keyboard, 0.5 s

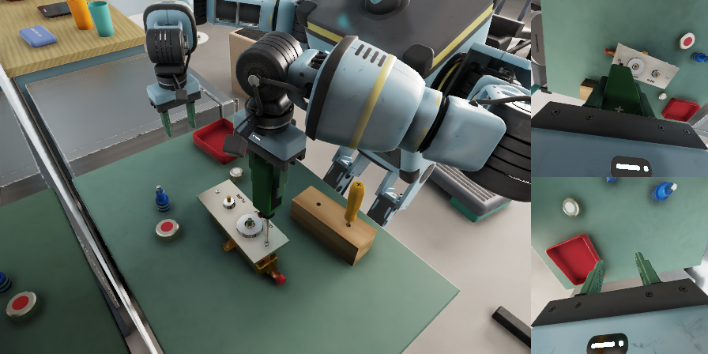R -205 520 721, -1 100 0, -79 0 -61, 54. L 12 413 418, 1 100 -1, -70 1 71, 42. Base. Camera 1517, 1 69 72, 100 -2 0

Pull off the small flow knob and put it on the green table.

L> x12
